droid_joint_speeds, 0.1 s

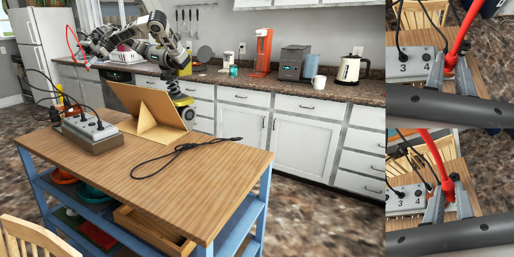R joints 130 36 -111 103 -105 51 61, 568 -86 1270, 79 26 -56, 30 -95 -1, 17. L joints 142 22 -124 107 -105 57 89, 542 72 1248, 81 -2 -58, -3 -100 -1, 17. Torso joints 479. Base. Camera 837 1512 1471, -50 -76 -41, -83 56 -3

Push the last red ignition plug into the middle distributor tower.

[-0.34, -0.47, -0.12, -0.91, -0.01, -0.59, -0.35, 1.00, -0.47, -0.59, -0.13, -0.63, -0.26, 0.12, 0.52, 1.00, 0.004, 0.000, 0.000, 0.00]
